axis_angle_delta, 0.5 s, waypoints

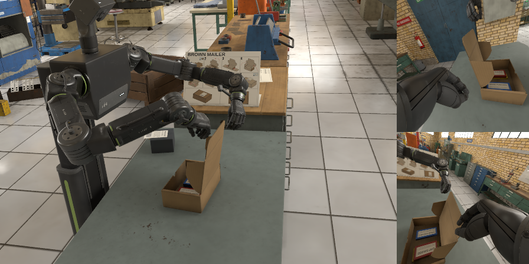R 515 -104 333, -30 30 -91, 59 80 7, 4, tips 13 31 105, 18 48 106, 3 48 106, -11 48 102, -23 50 92. L 508 243 203, -31 -33 -89, -62 78 -8, 0, tips 13 -39 101, 17 -45 104, 3 -44 104, -11 -49 102, -23 -50 92. Base. Camera 1020 -1177 900, -38 82 -43, 92 39 -6

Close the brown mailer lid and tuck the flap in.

right position: 2.0 9.2 -0.8; rotation: -0.52 -0.44 0.73 21.9; gripper: 0.4; thumb: 0.0 0.0 0.0; index: 0.0 0.0 0.0; middle: 0.0 0.0 0.0; ring: 0.0 0.0 0.0; little: 0.0 0.0 0.0
left position: 1.2 0.9 1.4; rotation: 0.49 -0.39 -0.78 19.3; gripper: 0.4; thumb: 0.0 0.8 0.3; index: 0.0 -0.3 0.1; middle: 0.0 -0.3 0.2; little: 0.0 0.0 0.0
base: 0.0 0.0 0.0
